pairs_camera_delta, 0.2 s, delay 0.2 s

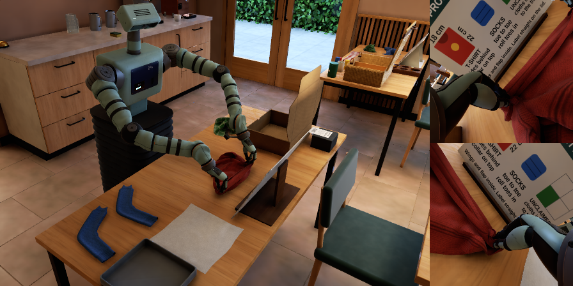R 23 202 1512, -2 86 50, 91 23 -35, 0, tips 12 35 105, 19 43 106, 3 44 107. L 165 91 1689, -3 87 50, -71 -37 60, 0, tips 9 -34 105, 18 -40 105, 3 -44 108. Base. Camera 968, 2 -87 -50

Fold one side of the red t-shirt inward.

R: position x=-1 y=+4 z=-1 rotation rx=-0.4 ry=+0.0 rz=+0.2 grip=+1 thumb thumb_x=+6 thumb_y=+37 thumb_z=-21 index index_x=-4 index_y=-26 index_z=-15 middle middle_x=+2 middle_y=-14 middle_z=-8 | L: position x=+1 y=+1 z=+2 rotation rx=+0.1 ry=+0.0 rz=-0.2 thumb thumb_x=+8 thumb_y=-35 thumb_z=-21 index index_x=-3 index_y=+21 index_z=-12 middle middle_x=+2 middle_y=+18 middle_z=-11 | base forward=+0 left=+0 turn_left=+0.0
